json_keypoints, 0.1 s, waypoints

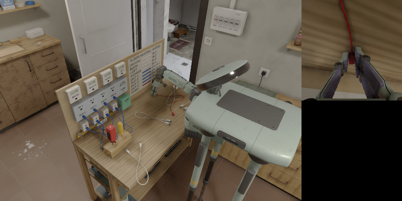R 801 -341 826, 25 7 -97, -26 96 0, 14. Base. Camera -125 860 1919, 49 -62 -62, -78 -63 1
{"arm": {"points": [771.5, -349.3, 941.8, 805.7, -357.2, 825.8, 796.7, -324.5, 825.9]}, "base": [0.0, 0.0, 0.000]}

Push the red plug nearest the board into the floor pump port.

{"arm": {"points": [771.5, -349.2, 942.3, 803.9, -350.5, 826.3, 798.6, -331.0, 826.4]}}
